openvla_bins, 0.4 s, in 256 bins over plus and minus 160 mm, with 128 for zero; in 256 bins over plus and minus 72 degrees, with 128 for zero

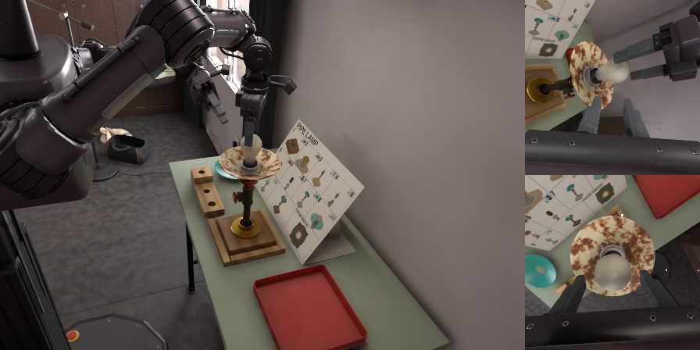R -28 -108 982, -8 82 56, -18 54 -82, 76. L -114 -167 1051, 50 78 -38, -8 -40 -91, 30. Base. Camera 846, 7 -82 -57

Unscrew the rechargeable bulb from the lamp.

127 128 129 127 128 128 176 116 145 143 119 100 130 69 128 128 128
